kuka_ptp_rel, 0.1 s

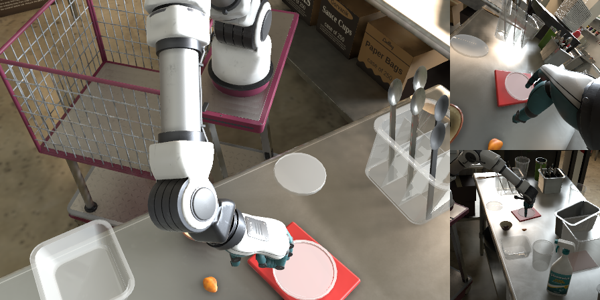R joints 96 39 20 90 28 64 -116, 451 -654 87, 2 1 -100, 93 37 2, 48, tips 15 4 126, 15 90 125, 6 44 75, -10 40 66. Camera 490 -1005 775, -18 62 -76, 96 28 0

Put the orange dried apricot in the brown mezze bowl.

PTP_REL {A1 1.17, A2 1.67, A3 -0.38, A4 -2.24, A5 -1.29, A6 2.22, A7 -2.00}
GRIP(42.6)
SET_thumb({thumb_x 0.3, thumb_y 0.9, thumb_z -1.3})
SET_index({index_x 1.0, index_y -4.7, index_z -5.0})
